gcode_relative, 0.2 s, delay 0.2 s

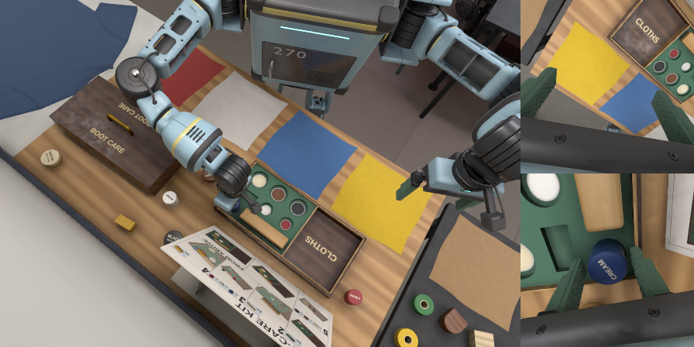R 500 -136 55, 0 0 -100, 93 -38 0, 52. L 530 274 382, 0 0 -100, 0 -100 0, 110. Base. Camera 813 -58 969, -42 -2 -91, -17 98 6

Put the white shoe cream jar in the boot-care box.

T1 G91 G1 X0.1 Y-4.1 Z24.2 A0.0 B-0.1 C0.8 S51.7
